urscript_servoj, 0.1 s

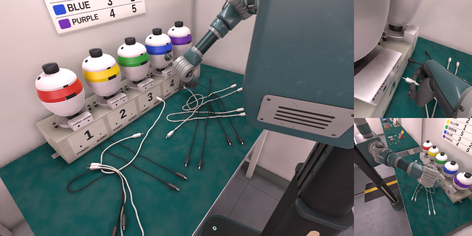R joints 76 67 -122 102 -144 77 -5, 438 -452 32, 37 -11 -92, -28 -96 0, 0, tips 17 35 106, 19 55 108, 6 46 62, -10 43 56, -22 42 51. Torso joints 774. Base. Camera 92 348 538, 34 -70 -62, -91 -41 -3
servoj([1.3296, 1.1726, -2.1361, 1.7828, -2.5160, 1.3492, -0.0828])
rq_move(254)
set_thumb([0.017, 0.035, 0.106])
set_index([0.019, 0.055, 0.108])
set_middle([0.006, 0.046, 0.062])
set_ring([-0.010, 0.043, 0.056])
set_little([-0.022, 0.042, 0.051])
set_torso([0.774])
set_base([0.000, 0.000, 0.0000])

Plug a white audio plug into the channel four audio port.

servoj([1.3335, 1.1617, -2.1274, 1.7589, -2.4919, 1.3465, -0.1001])
rq_move(255)
set_thumb([0.019, 0.047, 0.100])
set_index([0.021, 0.044, 0.101])
set_middle([0.006, 0.045, 0.062])
set_ring([-0.010, 0.044, 0.055])
set_little([-0.022, 0.042, 0.050])
set_base([0.000, 0.000, -0.0001])
